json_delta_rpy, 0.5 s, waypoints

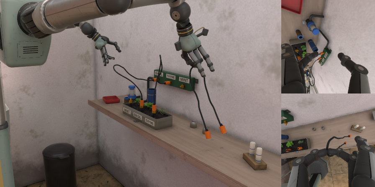R 602 -495 1172, 41 3 -91, -10 -99 -7, 0, tips 0 -11 129, 23 78 145, 0 6 132, -23 78 145. L 658 266 1146, 63 -40 -67, 78 24 58, 53, tips 0 36 145, 23 -98 133, 0 -34 146, -23 -98 133. Base. Camera -209 -1298 1349, 54 80 -25, 83 -56 1

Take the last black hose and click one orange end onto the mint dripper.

{"right": {"position": {"x": -77.4, "y": 84.9, "z": -32.0}, "rotation": {"roll": 5.1, "pitch": 2.2, "yaw": -12.3}, "thumb": {"thumb_x": 0.0, "thumb_y": 5.2, "thumb_z": -3.1}, "index": {"index_x": 0.0, "index_y": 0.8, "index_z": -0.5}, "middle": {"middle_x": 0.0, "middle_y": -10.2, "middle_z": -7.4}, "ring": {"ring_x": 0.0, "ring_y": -0.2, "ring_z": 0.1}}, "left": {"position": {"x": -147.2, "y": 29.4, "z": -73.4}, "rotation": {"roll": -12.1, "pitch": 14.0, "yaw": 20.6}, "thumb": {"thumb_x": 0.0, "thumb_y": 0.4, "thumb_z": 0.1}, "index": {"index_x": 0.0, "index_y": -4.5, "index_z": -4.7}, "middle": {"middle_x": 0.0, "middle_y": -0.3, "middle_z": 0.1}, "ring": {"ring_x": 0.0, "ring_y": -4.6, "ring_z": -4.7}}, "base": {"forward": -0.1, "left": -0.1, "turn_left": 0.0}}
